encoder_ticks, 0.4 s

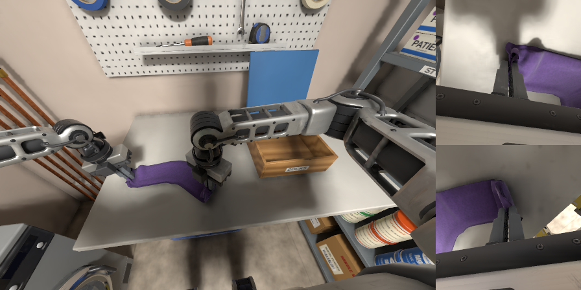R joints 80 21 -93 112 -101 88 -44, 342 -20 57, 0 0 -100, -70 -72 0, 4. L joints 86 59 -106 101 -88 62 -131, 437 252 16, 3 -20 -98, 15 -97 20, 4. Torso joints 466. Base. Head -8 46. Camera 120 -12 450, 69 -10 -72, -14 -99 0
2960,2283,995,3322,900,3046,1548,4,3032,2717,838,3199,1049,2759,560,4,466,0,0,2048,1954,2568

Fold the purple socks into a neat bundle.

2987,2116,1018,3082,935,3046,1349,6,2967,2790,893,3171,1204,2675,377,0,466,0,0,2048,1953,2566
